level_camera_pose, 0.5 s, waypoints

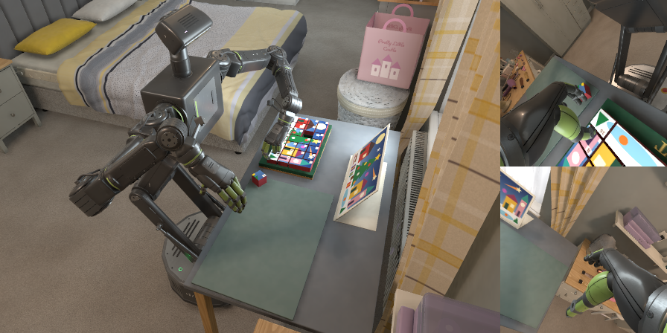R -102 732 674, 0 100 -1, 93 0 -36, 96, tips 15 -12 123, 21 106 124, 4 106 125, -13 107 122, -28 104 102. L 55 1050 1220, 0 100 1, 68 -1 73, 55, tips 15 -12 125, 24 -82 125, 6 -82 125, -10 -40 66, -21 -39 59. Base. Camera 1909, -3 68 73, 100 4 0
R474683418500600499593500464096t500500500i500500500m500500500r500500500l500500500 L514762555500600501568499573055t500500500i500500500m500500500r500500500l500500500 B500500500

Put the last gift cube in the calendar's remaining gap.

L499766532500600500579499561055r500500499
